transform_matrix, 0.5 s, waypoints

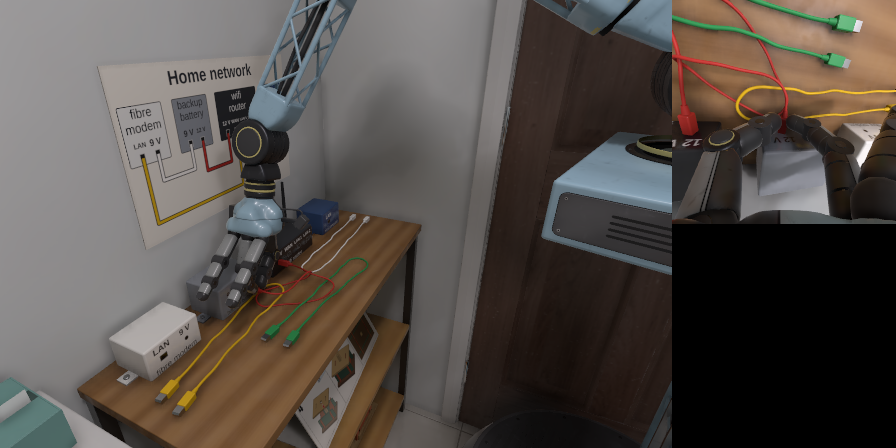R 632 374 47, -8 23 -97, -39 89 24, 4, tips 0 -15 175, 30 126 155, 0 13 177, -30 126 155. Camera 54 731 483, 63 -65 -43, -72 -69 -2
matrix: -0.919 -0.386 -0.082 0.632 -0.395 0.890 0.228 0.374 -0.015 0.242 -0.970 0.047; gripper: 0.004; thumb: 0.000 -0.015 0.175; index: 0.030 0.126 0.155; middle: 0.000 0.013 0.177; ring: -0.030 0.126 0.155

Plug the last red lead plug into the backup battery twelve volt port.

matrix: -0.918 -0.387 -0.084 0.631 -0.396 0.889 0.229 0.374 -0.014 0.243 -0.970 0.047; gripper: 0.013; thumb: 0.000 -0.021 0.174; middle: 0.000 0.018 0.177
